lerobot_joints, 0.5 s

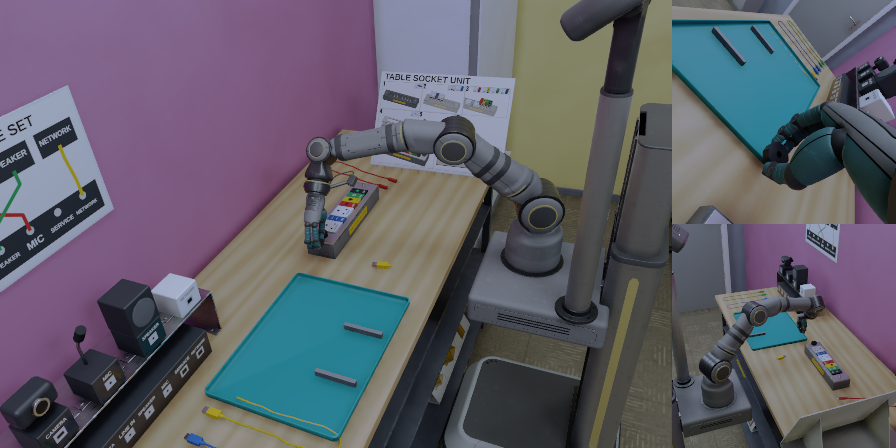R joints -20 41 -11 63 45 75 -92, 534 227 96, 0 0 -100, -5 100 0, 19, tips 13 24 104, 20 56 105, 5 56 105. Torso joints 443. Base. Camera -48 1203 900, 40 -73 -56, -90 -42 -10
{"j1.pos": -20.1, "j2.pos": 40.8, "j3.pos": -10.8, "j4.pos": 62.7, "j5.pos": 45.3, "j6.pos": 75.0, "j7.pos": -92.0, "grip.pos": 24, "thumb_x.pos": 13.1, "thumb_y.pos": 23.8, "thumb_z.pos": 103.9, "index_x.pos": 20.1, "index_y.pos": 55.6, "index_z.pos": 105.0, "middle_x.pos": 5.0, "middle_y.pos": 56.1, "middle_z.pos": 104.8, "t1.pos": 443.5, "forward.pos": 0.0, "left.pos": 0.0, "turn_left.pos": 0.0}

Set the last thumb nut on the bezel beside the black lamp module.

{"j1.pos": -10.1, "j2.pos": 53.9, "j3.pos": -9.0, "j4.pos": 41.3, "j5.pos": 43.8, "j6.pos": 91.7, "j7.pos": -99.9, "grip.pos": 5, "thumb_x.pos": 15.3, "thumb_y.pos": 45.7, "thumb_z.pos": 95.2, "index_x.pos": 18.1, "index_y.pos": 42.9, "index_z.pos": 101.1, "middle_x.pos": 4.5, "middle_y.pos": 44.9, "middle_z.pos": 99.8, "t1.pos": 443.5, "forward.pos": 0.0, "left.pos": 0.0, "turn_left.pos": 0.0}
